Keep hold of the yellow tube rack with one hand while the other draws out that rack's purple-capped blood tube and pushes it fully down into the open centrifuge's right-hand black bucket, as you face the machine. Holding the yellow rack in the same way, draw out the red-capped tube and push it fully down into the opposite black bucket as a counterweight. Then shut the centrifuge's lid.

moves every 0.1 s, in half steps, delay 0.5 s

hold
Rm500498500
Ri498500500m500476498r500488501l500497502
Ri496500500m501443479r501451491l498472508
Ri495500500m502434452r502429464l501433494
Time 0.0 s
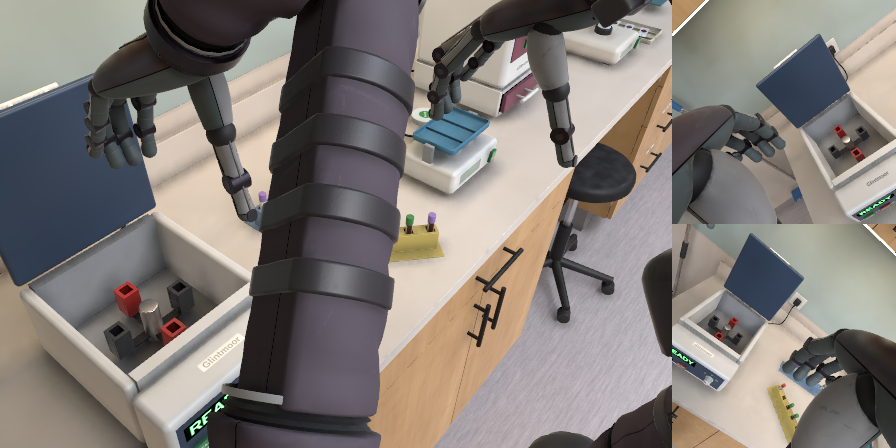C541 R545581379500600500423500564114t515476637i521609641m504609641r487610636l472611618e608598327 L475581359500600500577500436114t515524637i521391641m504391641r487390636l472389618e501592276

Ri496500500m502457447r504442438l505425459
Rm502484464r502473452l506456439
hold
Rm500499495r501499492l501503482
Rt500501500i500499500r500501494l501501495 Lt500499500i500501500m500501500r500501500l500501500
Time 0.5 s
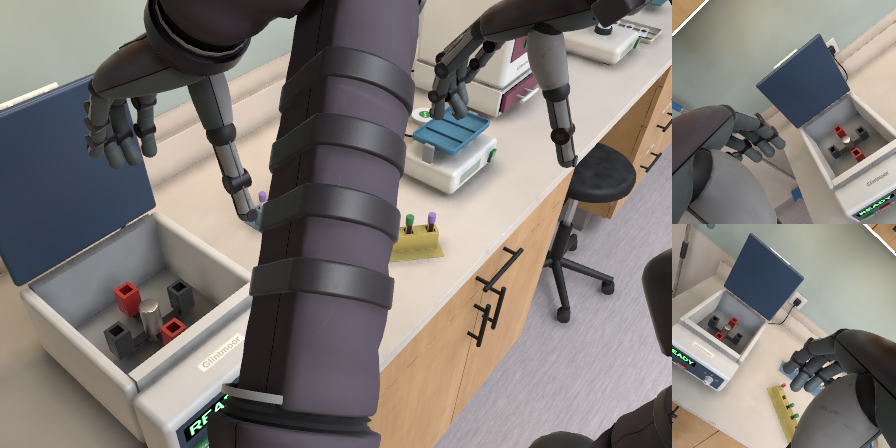C541 R545581379500600500423500564096t515476637i518609641m505564628r488574632l471591625e608598327 L475581359500600500577500436114t515524637i521391641m504391641r487390636l472389618e501592276

R501506507t500511502i500488500r500501495 L503506506500502500500t500489502i500512500m500512500r500512500l501510503
R502514522t500514502i500488500 L509516521501504503500t500488502l501511502
R504530546500502500500t500515502i500488500 L517534544503508504500t500484501i500511500m500512500r500512500l500515501
R507544570i500488500 L524550564503510506500t500486500i500512500m500512500r500512500l500512500
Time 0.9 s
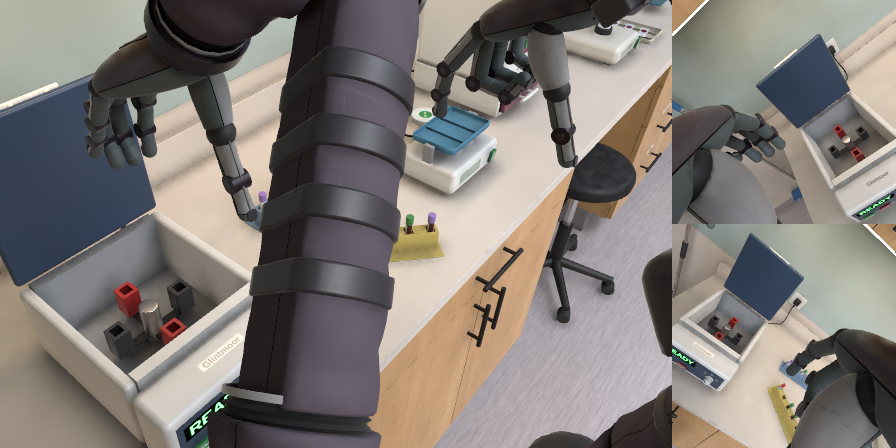C541 R545581379500600500423500564082t515475637i515609641m507535581r491531576l476531566e608598327 L475581359500600500577500436114t515524637i521391641m504391641r487390636l472389618e501592276

R507558591500504500500i500488500 L531564581504514509500t500488500i500512500m500512500r500512500l500511500
R509564603i500488500 L536572593504514509500t500488500i500512500m500512500r500512500l500512500
R509568608500504500500t500504498i500488500 L539576599504516509500t500490500i500512500m500512500r500512500l500510500
R510570611t500509499i500488500 L540578602504516509500t500497500i500505500m500505500r500505500l500505500
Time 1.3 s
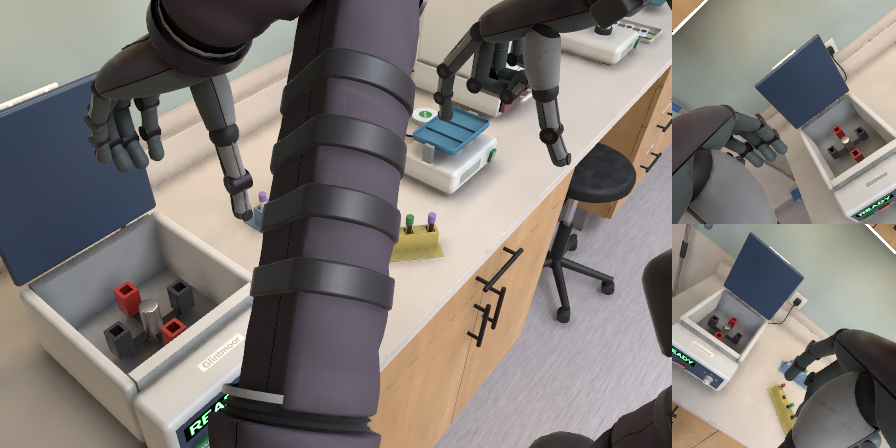C541 R545582381500600500423500564066t515486639i515598641m506535580r491532570l477531563e608598327 L476582361499600500576501435096t515513639i521402641m504402640r487401636l473400621e501592276

R510570611502504501500t500511500i500488500 L538578601506518510500t500499500i500505500m500505500r500505500l500502500
R511572609t500511500i500488500 L539578599506518510500t500501500
R511572609502504501500t500509500i500495500 L539578599506518510500t500499500
R509570608501504498500t500508500i500495500 L539578599506516510500i500502500
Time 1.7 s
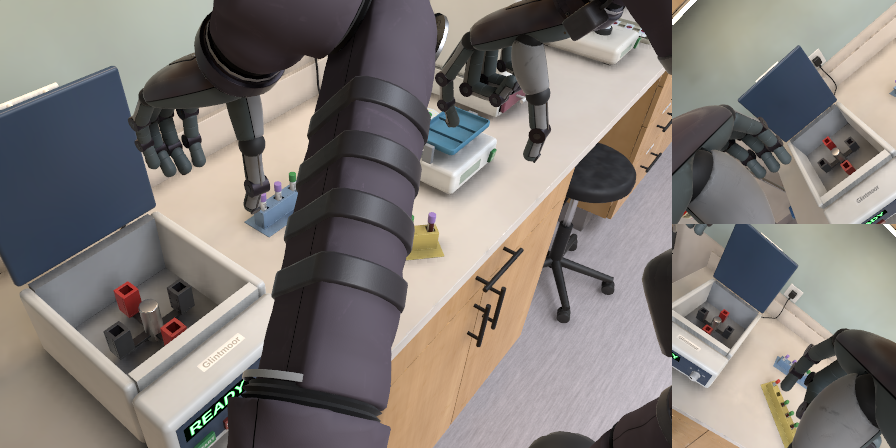C541 R546591396500600500424500565051t515493640i515583641m506535580r491532570l477531563e610598330 L481592375495600502571505430065t515496640i521417641m504417641r488416636l473417621e501592278

R508570610501504498500t500507500 L539578599506516510500t500492500i500505499m500503499
R509570608501504498500t500508500 L537578598506516510500t500497500i500502500m500501500
R511570609502504501500t500497500 L537578598506518510500t500501500i500499500m500499500
R511570609502504501500t500506499i501490497m500500498r500500498l500501498 L537578598506518510500t500503500
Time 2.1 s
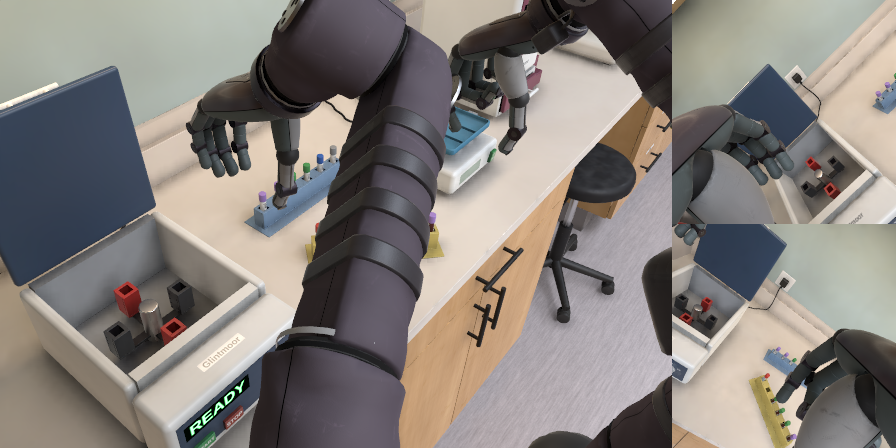C541 R548603415500600500425500567030t515507640i515567641m506535580r491532570l477531563e609597334 L487605392489599505563511423056t515494640i521423641m504423641r488423636l473420621e502593284

R509570608502504501500t500504500i500499500m501500500r501500500l501500500 L537578598506518510500i500498500m500499500
R509568608t500510499i500493498m500500499r500500499l500500499 L537578598504516509500
R509568608502504501500t499502500i499505501m500500501r500500501l500500501 L537578598504516509500
R509568608 L538578596506516510500
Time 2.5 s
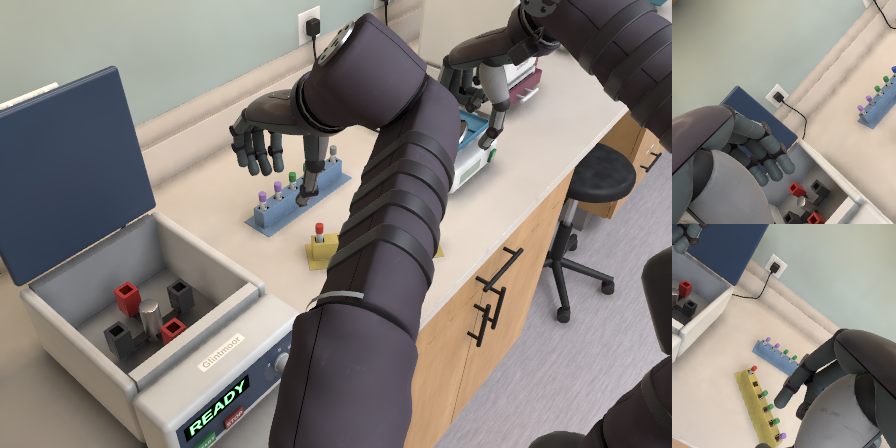C541 R549615433500600499427501568019t515516640i515564641m506535580r491532570l477531563e606595343 L493619409484598509555516418048t515489640i521427640m504425640r488423636l473420621e505595293

R510572606503504499500t500498500 L538578596506518510500
R509576603501504498500 L538578596506518510500
R510582597501504498500 L538578596507518508500
R509588592500504500500 L538578596507516508500
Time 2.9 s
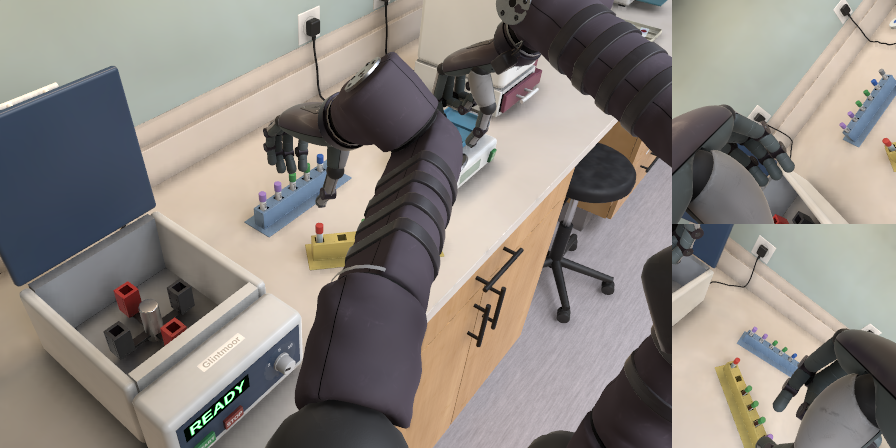C541 R551627452500600499428500569010t515522639i515558639m507535579r491532569l478532562e601595354 L499632426479597513545521413053t515492640i521424641m504424640r488423636l473420621e508599306

R507598582502504501500 L538580596506516510500
R507604570502504501500 L539580595506516510500
R507610554502504501500 L541586591506518510500
R505606537502504501500 L541588587506518510500
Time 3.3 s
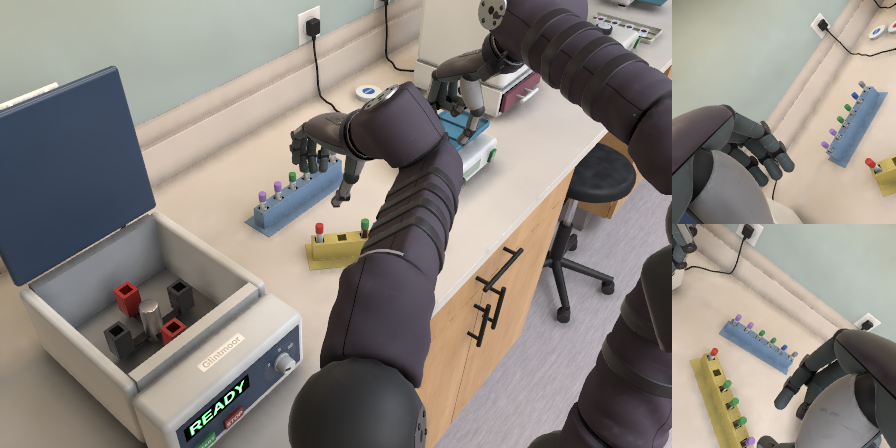C541 R553640470500600499430501571014t515520639i515563640m507535579r491532570l478532563e594596368 L505645443475595517535525410053t515492640i521424641m504424640r488423636l473420621e512606318

R502592522502504501500 L542592581506518510500
R501570510 L542596576506518510500
R502544501 L542596569506518510500
L541594559506516510500
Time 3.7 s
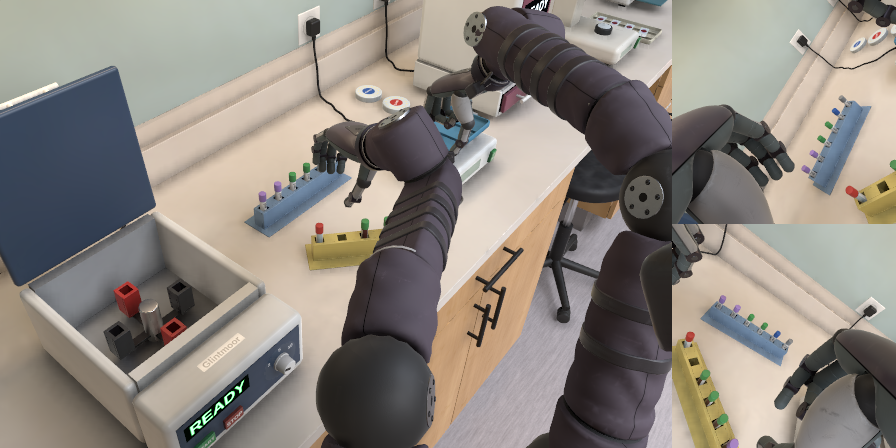C541 R554656484500600499431501572014t515520639i515564640m507535580r491532570l478532563e589599379 L511659460472593522525529408053t515492640i521424641m504424640r488423636l473420621e517618332

R500506496 L534578546505512507500
L526560532504510505500
L517536519
L508518507504504502500
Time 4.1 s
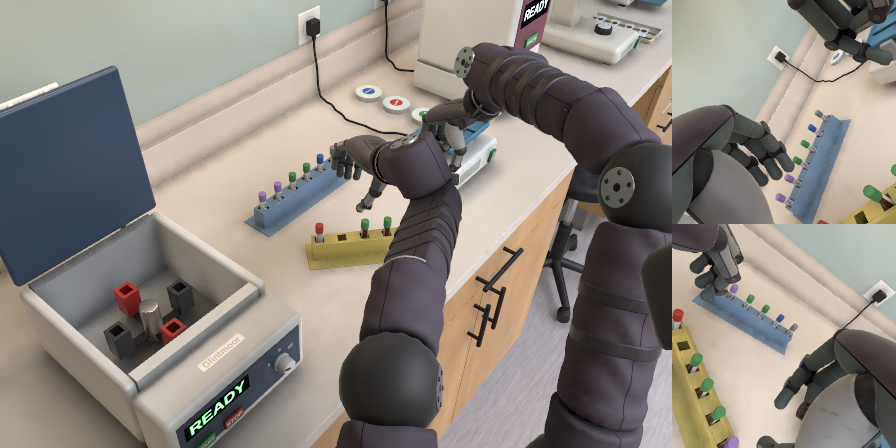C541 R554671489500600500432500574014t515520639i515564640m507535580r491532570l478532563e588601382 L518674475469591527514533406053t515492640i521424641m504424640r488423636l473420621e521633343

hold
hold
L500498496500500500500
hold
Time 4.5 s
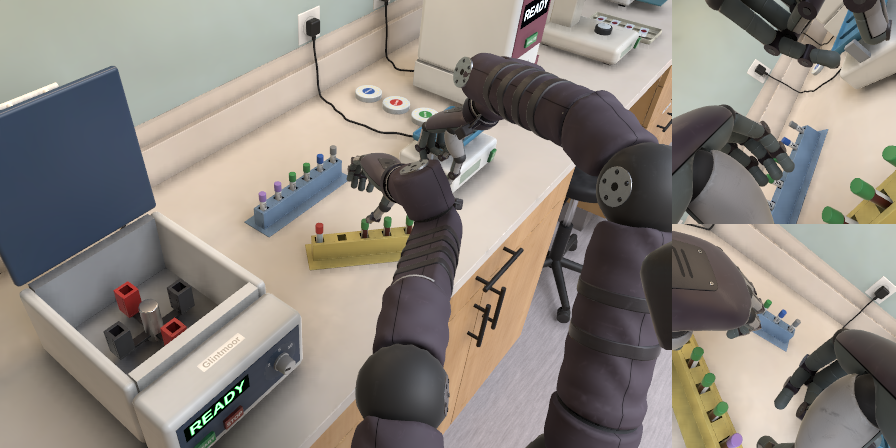C541 R554673489500600500432500574014t515520639i515564640m507535580r491532570l478532563e588601382 L524687483467589531506535406053t515492640i521424641m504424640r488423636l473420621e525645348

hold
hold
hold
hold
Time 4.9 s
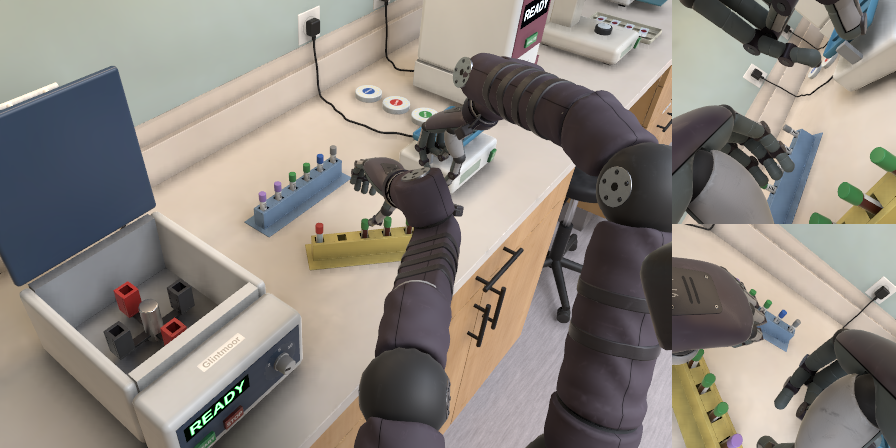C541 R554673489500600500432500574014t515520639i515564640m507535580r491532570l478532563e588601382 L524689484467589533504536407053t515492640i521424641m504424640r488423636l473420621e525645348

R500496496 L501496494
R500494496 L500496491
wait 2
R500496496
R500498496
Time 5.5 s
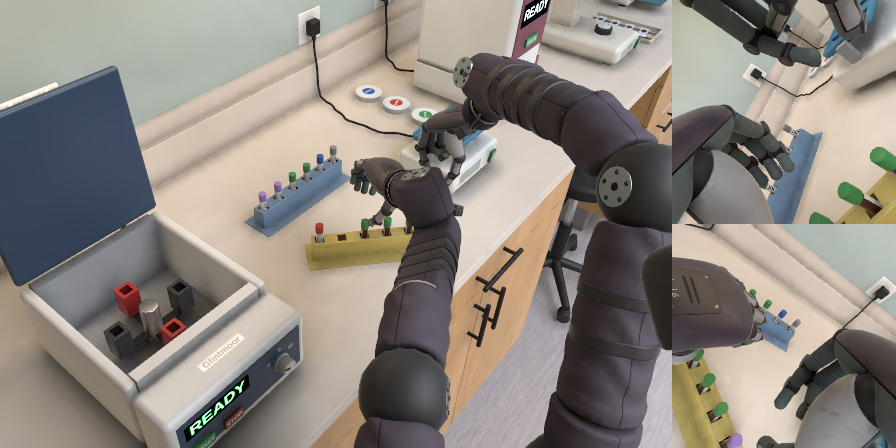C541 R554673489500600500432500574014t515520639i515564640m507535580r491532570l478532563e588601382 L524689484467589532504536407053t515492640i521424641m504424640r488423636l473420621e525645349

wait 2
R500504496 L500510496
R500512496 L500528496
R500524496 L502552496
R501534498 L502568496
R501540498 L500576496e504522509
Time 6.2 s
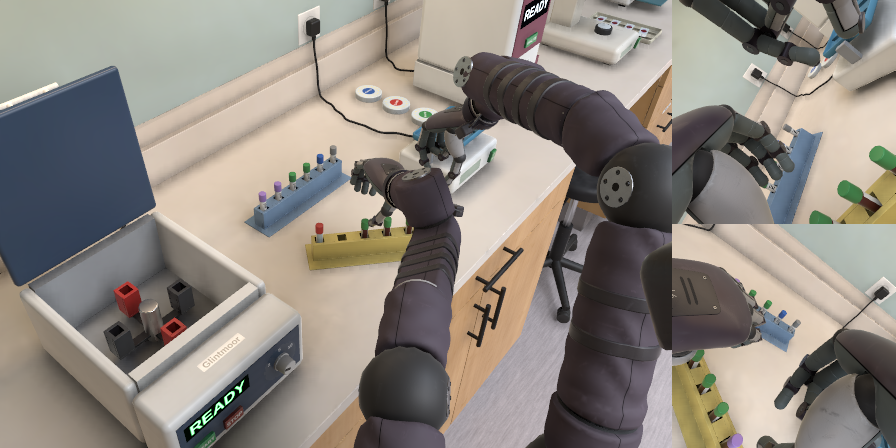C541 R554673488500600500432500574014t515520639i515564640m507535580r491532570l478532563e588601382 L524689483467589532504536407053t515492640i521424641m504424640r488423636l473420621e525644348

R501540498 L500574496
R500532496 L500562496
R500524496 L500550496
L500534496
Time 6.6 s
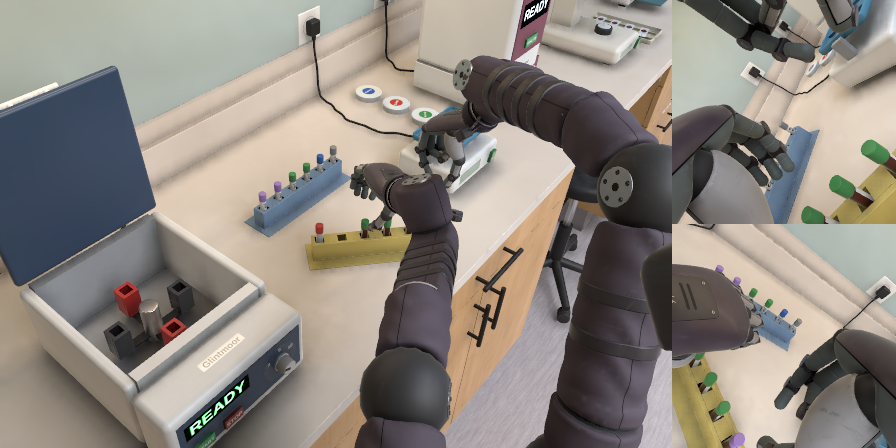C541 R554676488500600500432500574014t515520639i515564640m507535580r491532570l478532563e588601383 L524694483467589532504536407053t515492640i521424641m504424640r488423636l473420621e526645348

R502506496
hold
hold
R499498497
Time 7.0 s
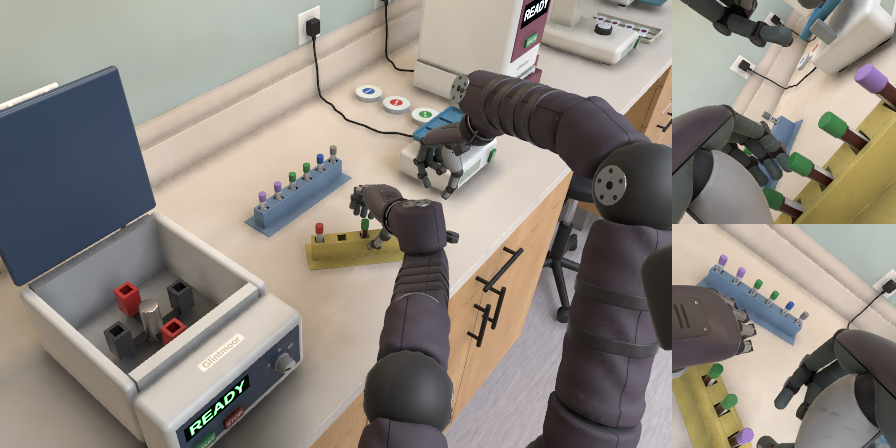C541 R554682488500600500432500574014t515520639i515564640m507535580r491532570l478532563e588602384 L524706483467589532504536407053t515492640i521424641m504424640r488423636l473420621e527648349

hold
R499500497 Lt500491500i500509500m500509500r500510500l500509500
R499506497 Lt500488500i500512500m500512500r500512500l500512500
R500514496 Li500512500m500512500r500512500l500512500
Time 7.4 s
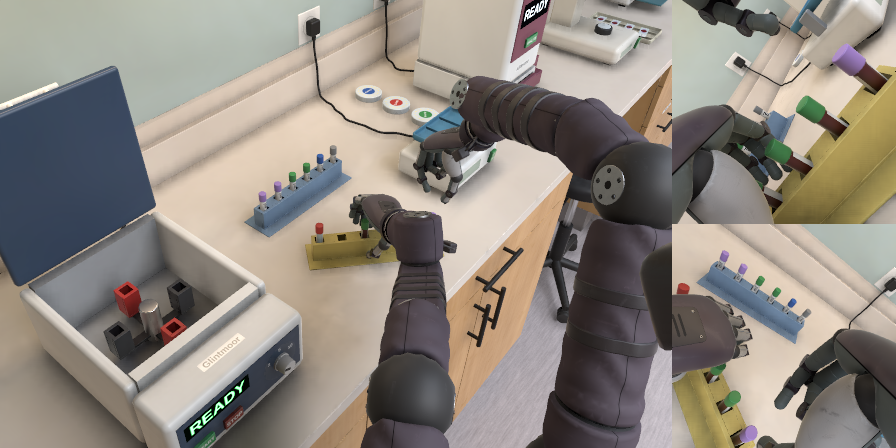C541 R555684488500600500432500574014t515520639i515564640m507535580r491532570l478532563e588602384 L524709483467589532504536407053t515492640i521424641m504424640r488423636l473420621e527649350

R500522496 Li500505500m500505500r500505500l500505500
R500524496 Lt500504500i500501500r500505500l500506500
R499524497 Lt500499499i500502499r500504500
R501524498 Lt500493498i500505498m500502499
R499524497 Lt501487498i500508498m500505499r500502499l500499500
R500526496 Lt500491499i500506499m500504499r500503499l500503500
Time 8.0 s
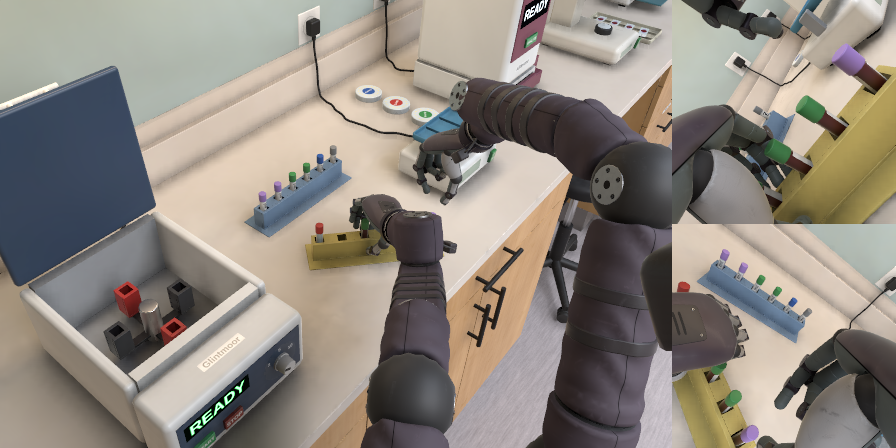C541 R554685488500600500432500574014t515520639i515564640m507535580r491532570l478532563e587602385 L524709483467589532504536407031t515482640i521436641m504436641r487436636l473433621e527649350

R500526496 Li499506499l500504500
R502526496 Lt500491499
R499524497 Li499506498m500503499
R499524497 Lt501490498
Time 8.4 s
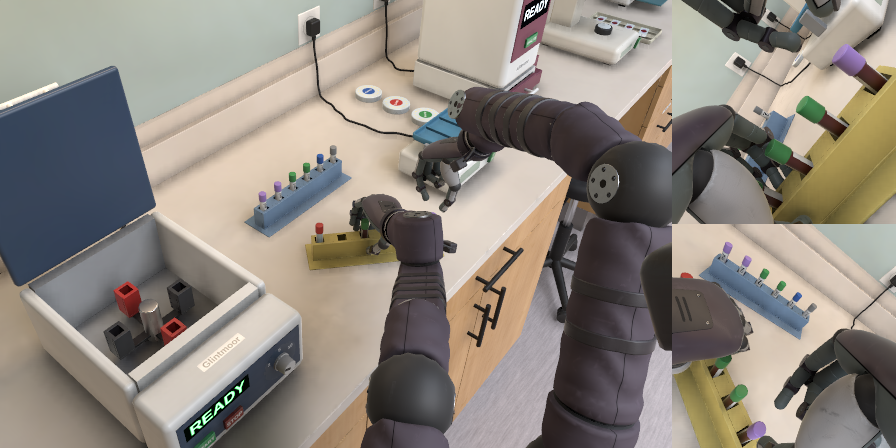C541 R555690488500600500432500574014t515520639i515564640m507535580r491532570l478532563e587603386 L524709483467589532504536407029t515482639i521438640m504437640r487439636l473438621e527649350

R499520497 Lt501489498
R502516496 Li500506498
Lt501488498i500507498
R499502497 Lt501487498i500508498m500504499
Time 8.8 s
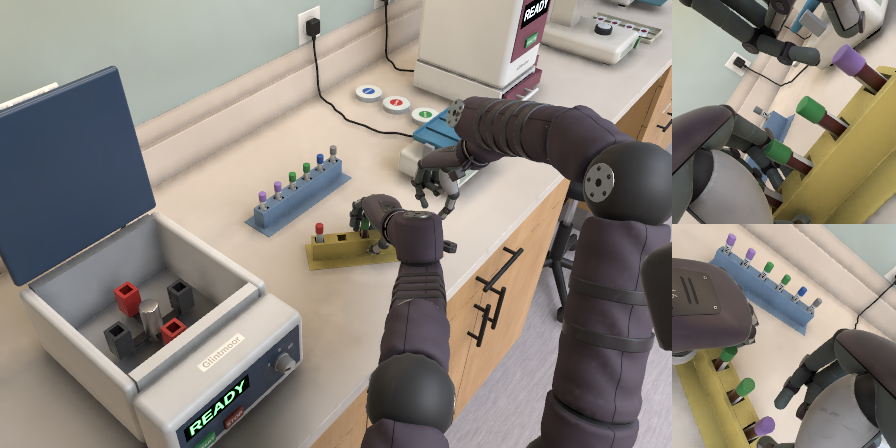C541 R555695488500600500432500574014t515520639i515564640m507535580r491532570l478532563e587604388 L524709483467589532504536407028t515482639i521439641m504438640r487440636l473441621e527649350

hold
R499498497
Li499508497
Rt500504500i500497500
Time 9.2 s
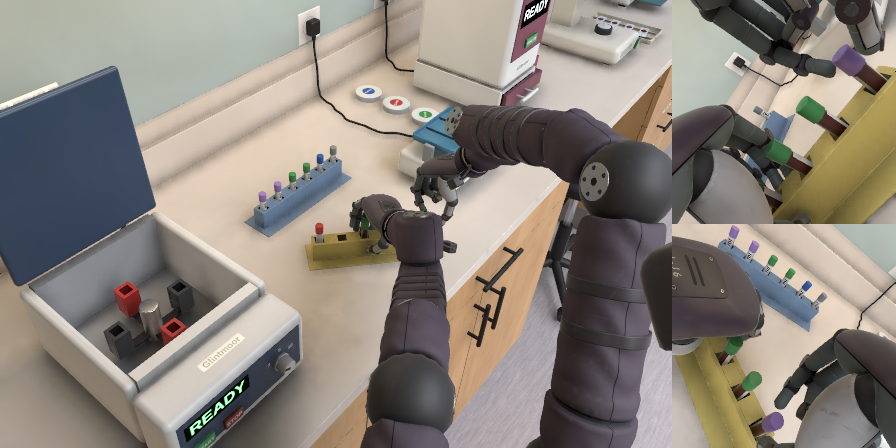C541 R555698488500600500432500574014t515520639i515564640m507535580r491532570l478532563e586604389 L524709483467589532504536407028t515481639i521439640m504438640r487440636l473441621e527649350

Rt500505500i500496500
R500496500i500496500
Rt500504500i500495500
hold
R499498497t500503500i500495500
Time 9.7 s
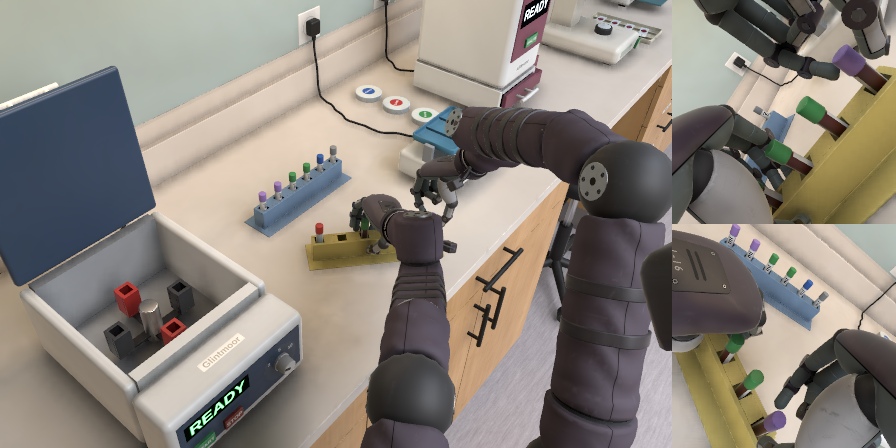C541 R555699488500600500432500574013t515521639i515563640m507535579r491532570l478532563e586604389 L524709483467589532504536407028t515481639i521439641m504438641r487440636l473441621e527649350

Rt500503500i500495500
Rt500503500i500495500
Rt500503500i500495500
R500482496t500501500i500497499
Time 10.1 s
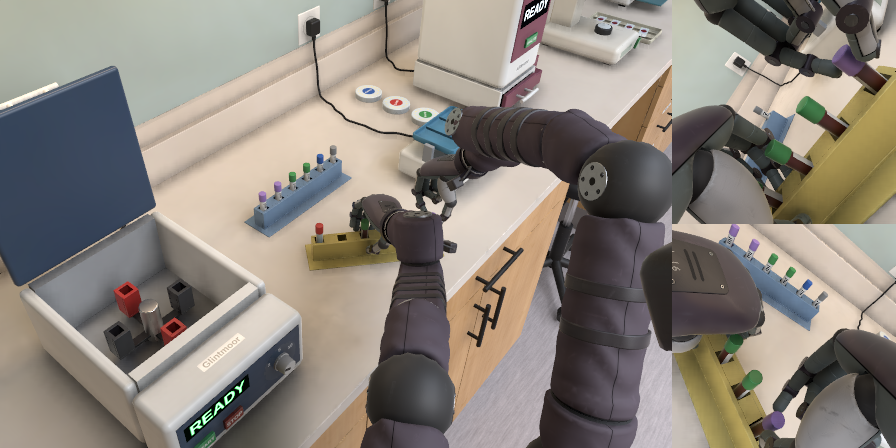C541 R555699489500600500432500574006t515526639i515558641m507535579r491532570l478532563e586605389 L524709483467589532504535407028t515481639i521439641m504438641r487440636l473441621e527649350

R500464496t500505499i501494497m500500498r500500498l500500498
R499440497t501510497i502490495m500500496r500500496l500500497
R501424498
R501404498t501511497m500500496r500500496l500501497
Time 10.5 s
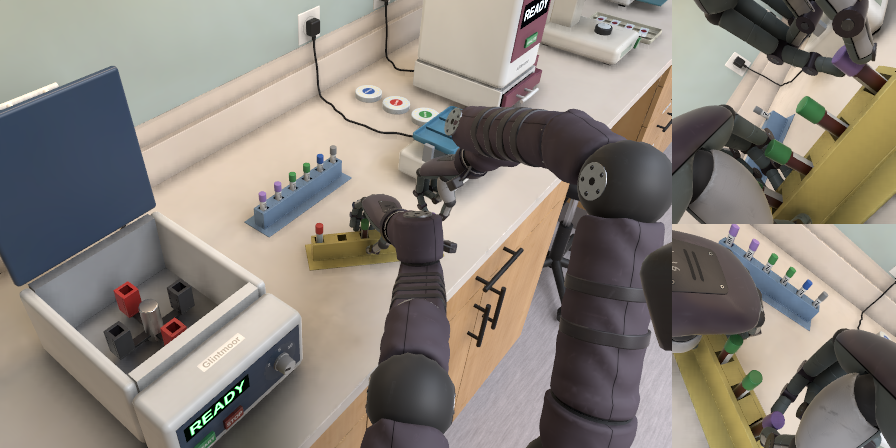C541 R554699489500600500432500574001t515528640i515554641m507535579r491532570l478532563e586605389 L524709483467589532504535407028t515481639i521439641m504438641r487440636l473441621e527649350

R499390497i501490496m500500496r500501496l500501497
R487376499m500500496l500501497
R471372502500498500500m500500496r500501497l500501497
R445376508500494500500m500500496r500501497l500501497
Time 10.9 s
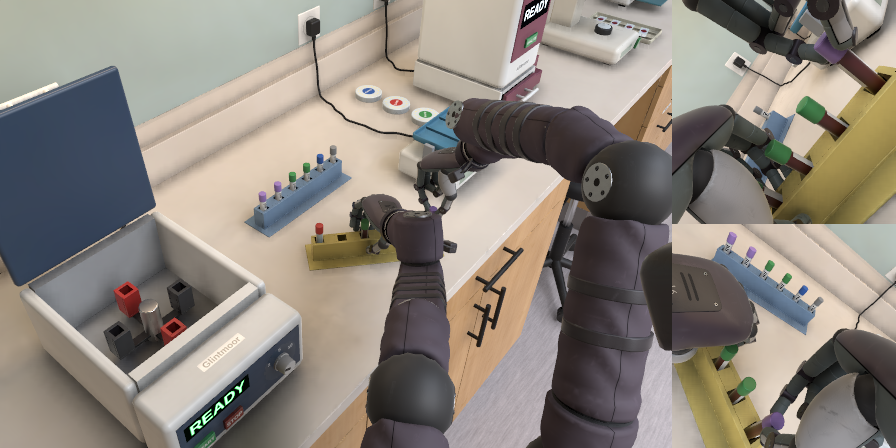C541 R554691489500600500433500574000t515529639i516552640m507535576r491532566l478532560e587603387 L524709483467589532504535407028t515481639i521439641m504438641r487440636l473441621e527649350

R424388513500490500500
R402410508498486499500m500501497r500501497l500501497
R386428496500484500500
R377446478501484498500m500501498r499502498l499501498
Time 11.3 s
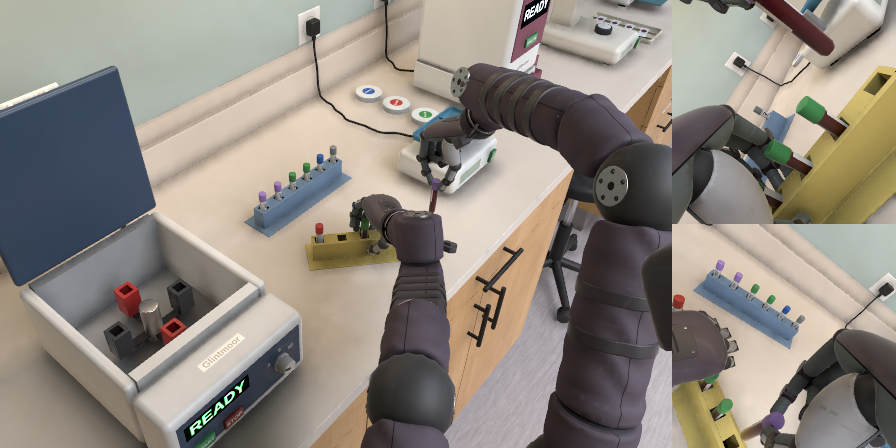C541 R553672489500600500432500574000t515529639i515552640m507535571r491533562l478533556e587601383 L524709483467589532504535407028t515481639i521439641m504438641r487440636l473441621e527649350

R373460462500482500500
R374472446500482500500
R376484436500484500500
R378490428502484501500
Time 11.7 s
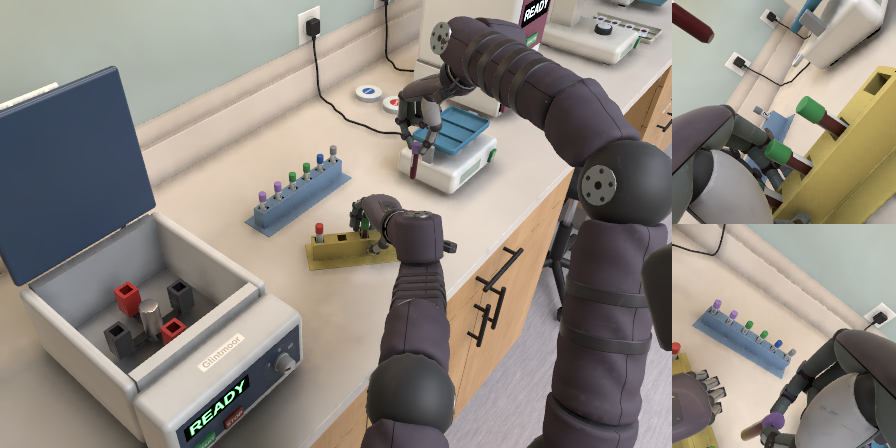C541 R538656491500600499427500569000t515529639i515552640m507536567r491535558l478535552e582602386 L524709483467589532504535407028t515481639i521439641m504438641r487440636l473441621e527649350

R380494424502484501500
R382498421502484501500
R384500420500484500500
R384500420500484500500
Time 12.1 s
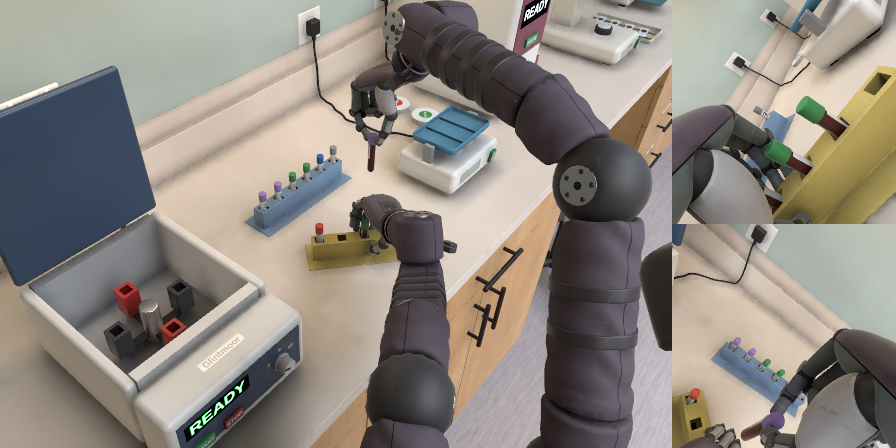C541 R517651484500600499421501561000t515529639i515552640m507537566r490536557l477535552e577602387 L524709483467589532504535407028t515481639i521439641m504438641r487440636l473441621e527649350

R383500417499484502500
R383502419499484502500
R383502417500486500500
R384502420500486500500e455508507
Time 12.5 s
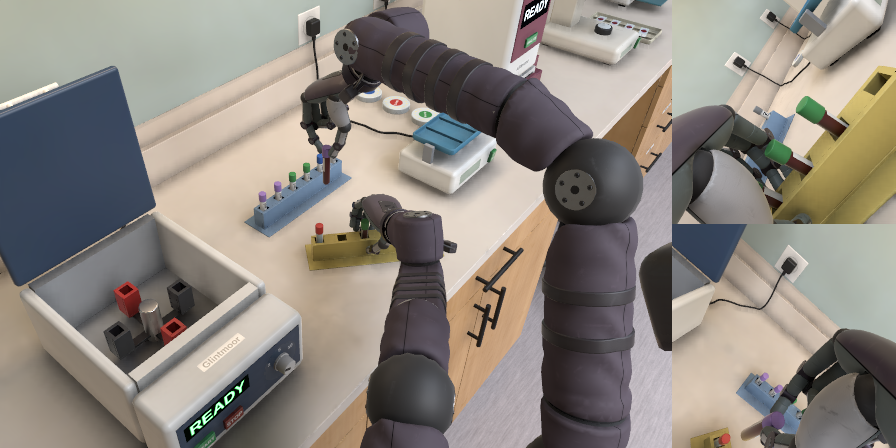C541 R497651472500600500416500554000t515529639i515552640m507537566r490536557l477535552e573601385 L524709483467589532504535407028t515481639i521439641m504438641r487440636l473441621e527649350

R383500417502486501500 Lt500487497m500505497
R384500420502484501500
R385500418501484503500
R388510422500484500500
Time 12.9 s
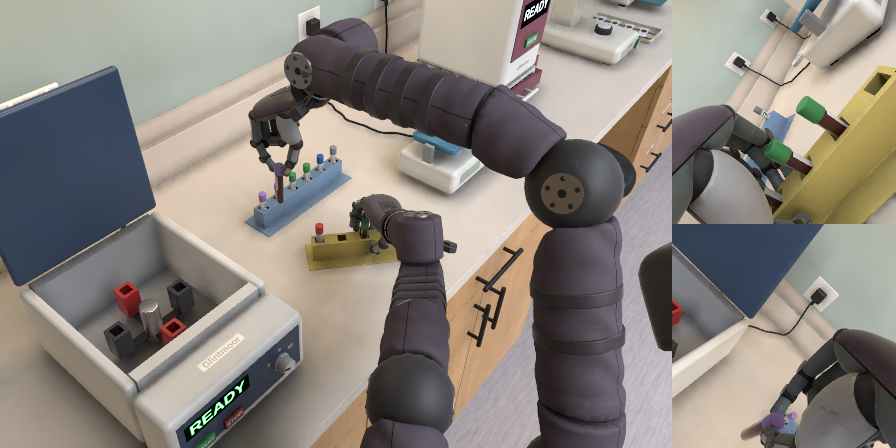C541 R478651459500600500411500546000t515529639i515552640m507537566r490536557l477535552e567601384 L524709483467589532504535407028t515481639i521439641m504438641r487440636l473441621e527649350

R393520425500486500500
R413542438500488500500
R437562454
R465578472
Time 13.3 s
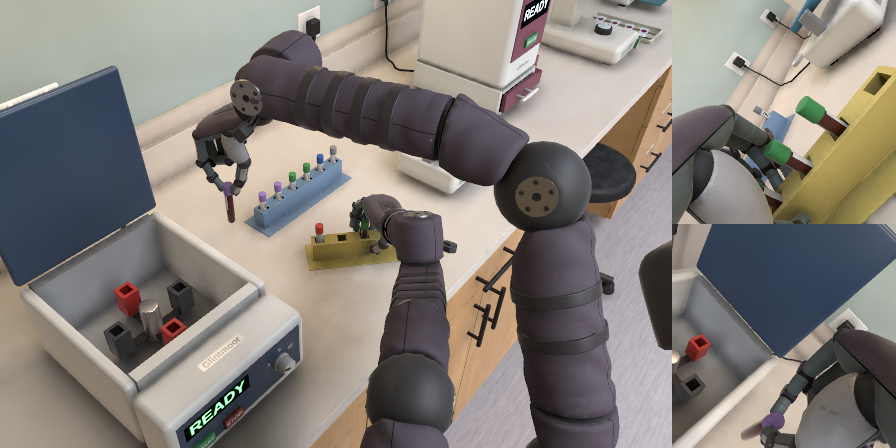C541 R459652446500600500408500538000t515529639i515552640m507537566r490536557l477535552e559603385 L524709483467589532504535407027t515481639i521439640m504439640r487440636l473441621e527649350

R484582484
R493574492i501491497m500501499
R498560495
R499538497
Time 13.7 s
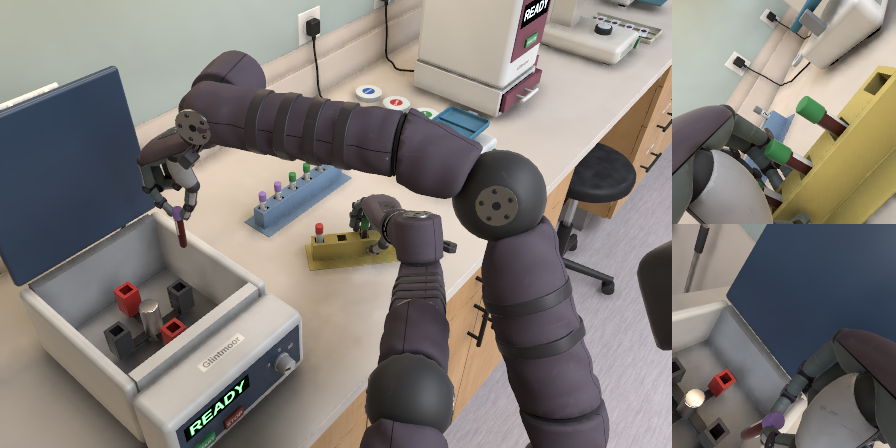C541 R443658435501600500405501531000t515529639i515552640m507537566r490536557l477535552e549606385 L524709483467589532504535407027t515481639i521439640m504439640r487440636l473441621e527649350

R502520496500498500500
hold
hold
hold
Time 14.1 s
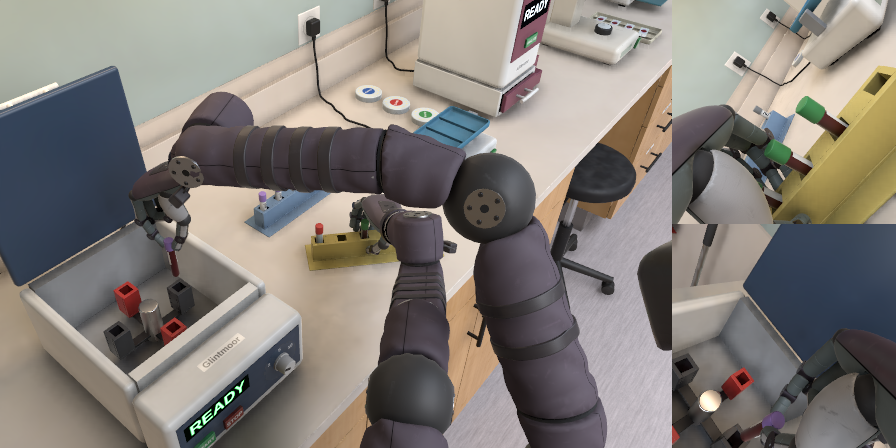C541 R441671434500600500405500531000t515530639i515553641m507537565r490536557l477535552e548607385 L524709483467589532504535407027t515481639i521439640m504439640r487440636l473441621e527649350

R501496498497500501500
R500496500494500503500
R502498501492500502500 Lm500504499r501501500
R502500501492500502500
